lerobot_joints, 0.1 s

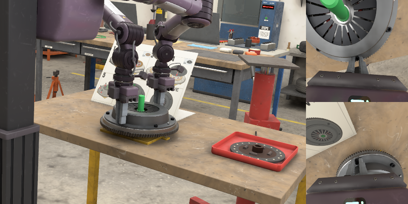R joints 76 19 -101 69 -71 -7 -21, 530 -99 871, 0 0 -100, -33 -94 0, 11. L joints 84 -12 -118 93 -64 -8 -4, 289 -100 870, 0 0 -100, -33 -94 0, 12. Torso joints 824. Base. Camera -868 -918 1296, 83 50 -24, 53 -84 9
{"right_j1.pos": 76.2, "right_j2.pos": 18.8, "right_j3.pos": -100.9, "right_j4.pos": 68.5, "right_j5.pos": -70.7, "right_j6.pos": -7.0, "right_j7.pos": -20.8, "right_grip.pos": 10, "left_j1.pos": 83.7, "left_j2.pos": -12.0, "left_j3.pos": -118.1, "left_j4.pos": 93.2, "left_j5.pos": -63.6, "left_j6.pos": -8.0, "left_j7.pos": -4.3, "left_grip.pos": 10, "t1.pos": 823.9, "forward.pos": 0.0, "left.pos": 0.0, "turn_left.pos": 0.0}

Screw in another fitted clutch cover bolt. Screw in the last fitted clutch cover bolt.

{"right_j1.pos": 74.1, "right_j2.pos": 19.5, "right_j3.pos": -97.1, "right_j4.pos": 68.3, "right_j5.pos": -72.7, "right_j6.pos": -9.7, "right_j7.pos": -3.9, "right_grip.pos": 24, "left_j1.pos": 84.5, "left_j2.pos": -12.0, "left_j3.pos": -118.8, "left_j4.pos": 93.9, "left_j5.pos": -62.8, "left_j6.pos": -7.5, "left_j7.pos": -22.4, "left_grip.pos": 24, "t1.pos": 823.3, "forward.pos": 0.0, "left.pos": 0.0, "turn_left.pos": 0.0}
